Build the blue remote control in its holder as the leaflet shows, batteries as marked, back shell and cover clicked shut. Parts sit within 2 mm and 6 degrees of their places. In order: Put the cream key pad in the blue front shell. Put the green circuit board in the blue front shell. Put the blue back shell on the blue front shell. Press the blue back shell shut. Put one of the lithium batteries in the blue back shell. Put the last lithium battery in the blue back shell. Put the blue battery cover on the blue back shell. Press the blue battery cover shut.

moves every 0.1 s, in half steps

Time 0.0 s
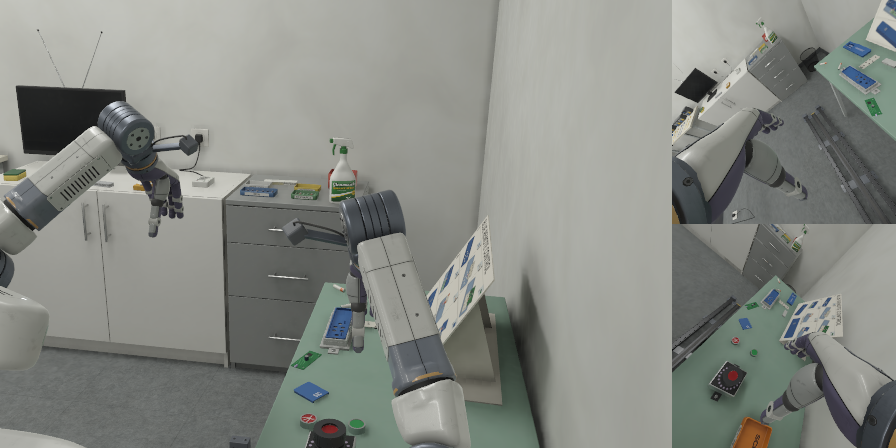C519 R517614472500600500514500599096t515488623i521606624m504606625r487607622l472604602e534619388 L425601550500600500486500401096t515512623i521394624m504394625r487393622l472396602e367600484

hold
Lm500502500
Li498500500m500519499r500511501l500502501
Li496500500m500544485r500542494l502524507
Li495500500m502555462r502564467l506554496
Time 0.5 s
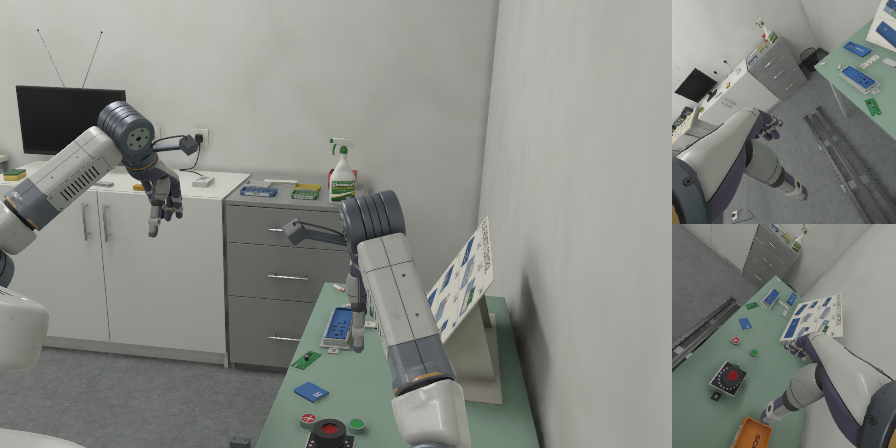C519 R517614472500600500514500599096t515488623i521606624m504606625r487607622l472604602e534619388 L425601550500600500486500401086t515512623i518395624m504427618r487422620l473410608e367600484

Lm502541456r503551448l507561468
Li498500500r502524456l504538454
Lr501504479l502512463
Lm500501493l500500483
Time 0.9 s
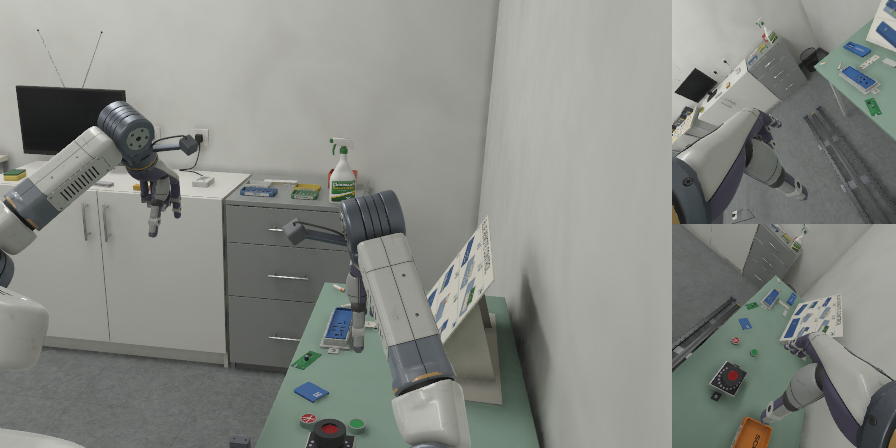C519 R517614472500600500514500599096t515488623i521606624m504606625r487607622l472604602e534619388 L425601550500600500486500401071t515512623i516395624m506457579r490461571l478461563e367600484

Lr500499495l501500494
R500498500 L500498500
R500492500e500492500 L500492500r500500498e500492500
R500482500e500482500 L500482500r500500499e498482501
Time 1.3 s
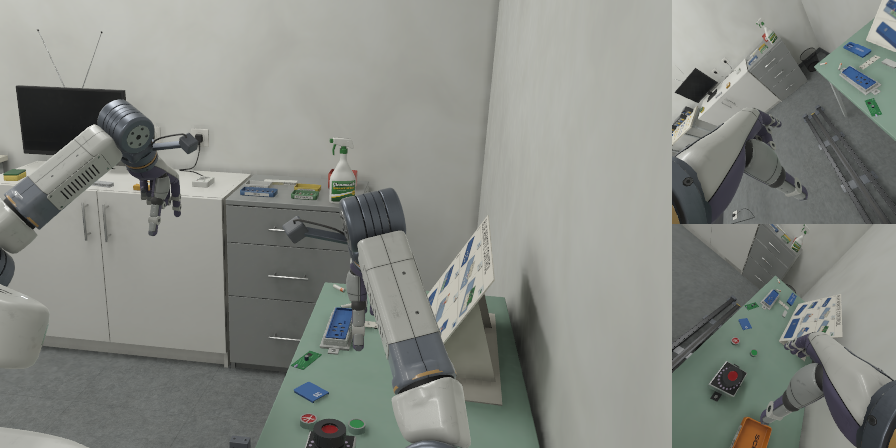C519 R517613472500600500514500599096t515488623i521606624m504606625r487607622l472604602e534618388 L425600550500600500486500401072t515512623i516395624m506457575r490460567l479461559e367599484

R500474500e500474500 L500474500e498472501
R500466500e500468500 L500466500e498466501
R500460500e500460500 L500460500e500460500
R500452500e497452499 L500452500e507456496
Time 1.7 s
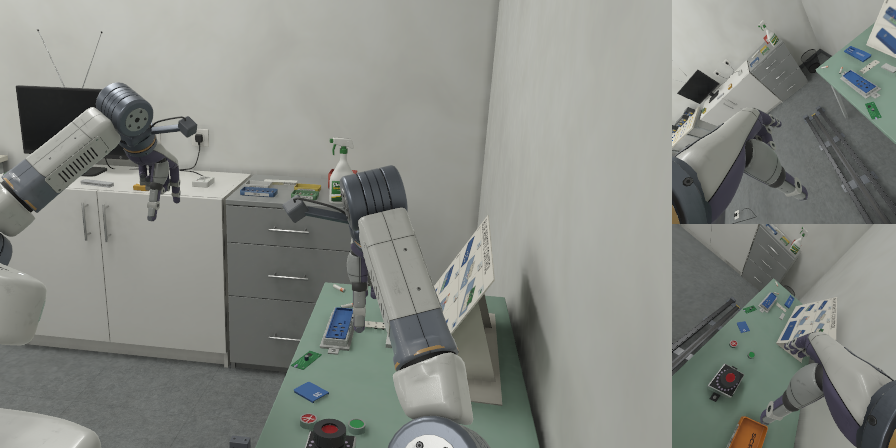C519 R517606472500600500514500599096t515488623i521606624m504606625r487607622l472604602e534611388 L425593550500600500486500401072t515512623i516395624m506457575r490460566l479461559e367592484

R500448500e496450501 L500448500e512454492
R500450500e497450499 L502448499e510454493
R500454500e499454498 L502452499e505454497
R500456500e500456500 L500456500e500456500
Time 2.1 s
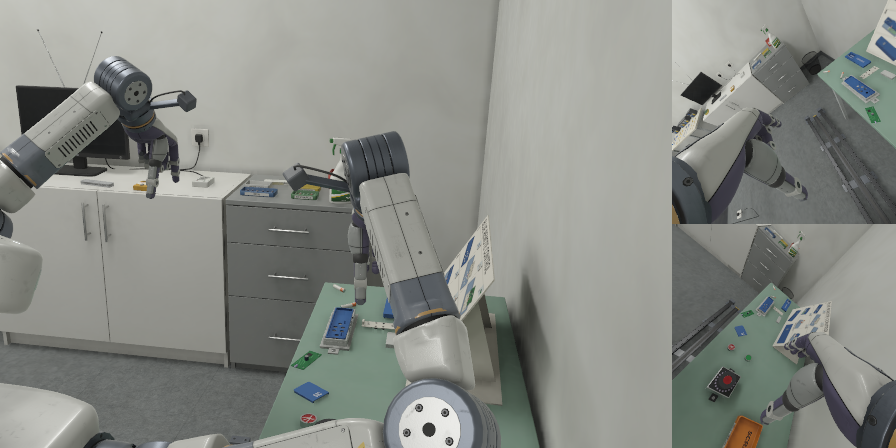C519 R517594472500600500514500599096t515488623i521606624m504606625r487607622l472604602e533601388 L425582549500600500486500401072t515512623i516395624m506457575r490460566l479461559e369583483

R500456500e500458500 L498456501e500456500
R500460500e501460502 L498460501e497460502
R500458500e500458500 L500458500e498458501
R500460500e500460500 L500460500e497458502
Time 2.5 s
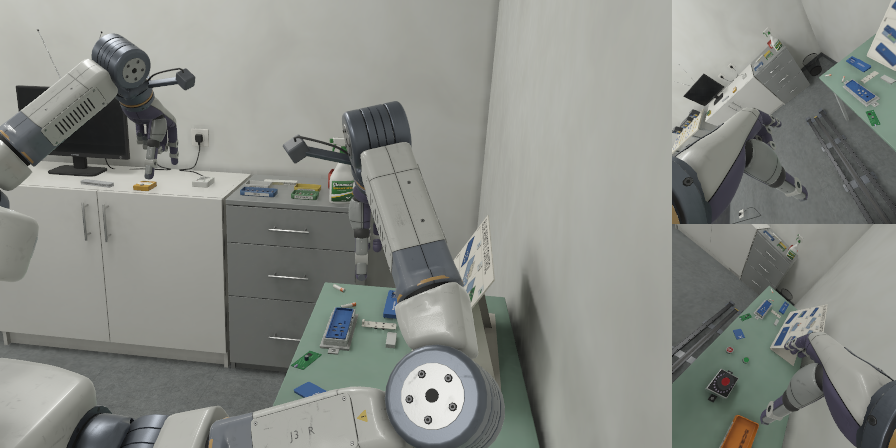C519 R517586472500600500514500599096t515488623i521606624m504606625r487607622l472604602e533592388 L425573550500600500486500401072t515512623i516395624m506457575r490460566l479461559e369574483

R500456500e500456500 L500456500e502456499
R500458500e500458500 L500458500e500458500
R500460500e500460500 L500460500e498458501
R500458500e500458500 L500458500e500458500
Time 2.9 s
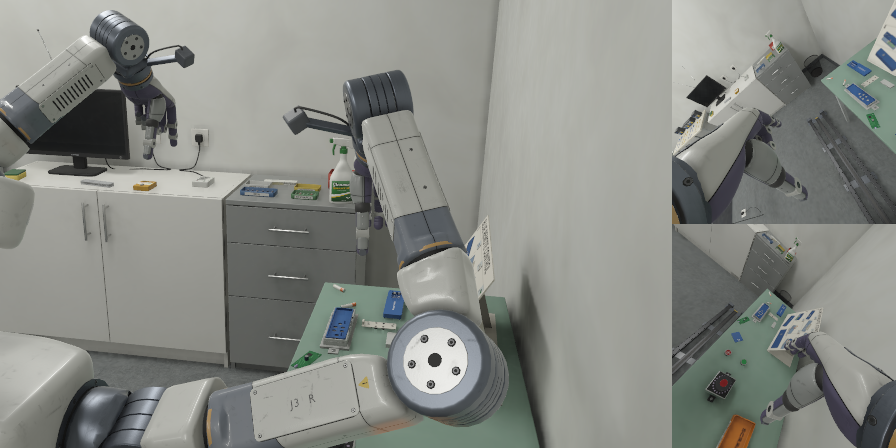C519 R517577472500600500514500599096t515488623i521606624m504606625r487607622l472604602e533583388 L425564550500600500486500401072t515512623i516394624m506457575r490460566l479461559e369565483

R500458500e500458500 L500458500e500458500
R500458500e500458500 L502458499e500458500
R500458500e500458500 L500456500e500458500
R500458500e500458500 L500458500e498458501
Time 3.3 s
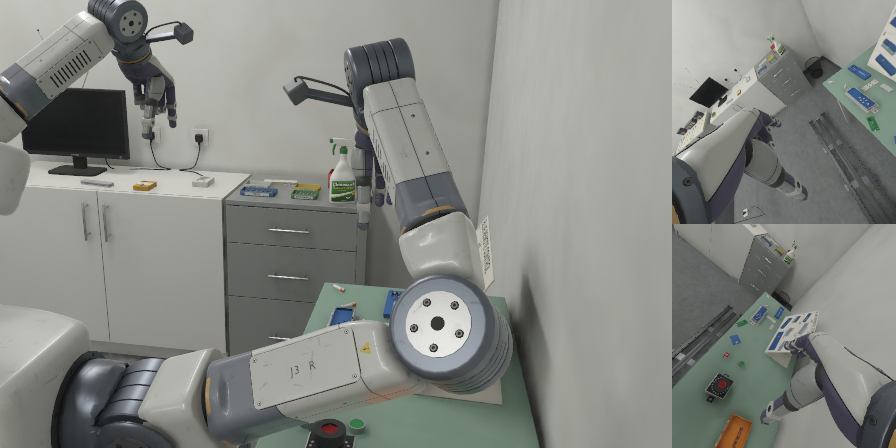C519 R517568472500600500514500599096t515488623i521606624m504606625r487607622l472604602e533574388 L425555549500600500486500401072t515512623i516394624m506457575r490460566l479461559e369556483

R500458500e500458500 L500458500e500458500
R500460500e500460500 L498460501e498458501
R500460500e500460500 L500460500e500458500
R500458500e500460500 L500460500e500460500
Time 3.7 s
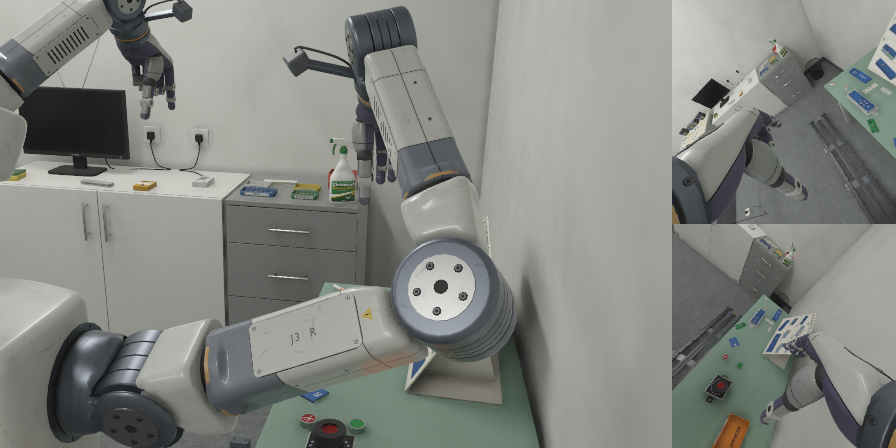C519 R517560472500600500514500599096t515488623i521606624m504606625r487607622l472604602e533565388 L425547550500600500486500401072t515512623i516395624m506457575r490460566l479461559e369547483

R500458500e500458500 L500458500e502460499
R500462500e500460500 L500460500e498460501
R500462500e502462499 L500462500e498460501
R500460500e500462500 L501462502e498460501
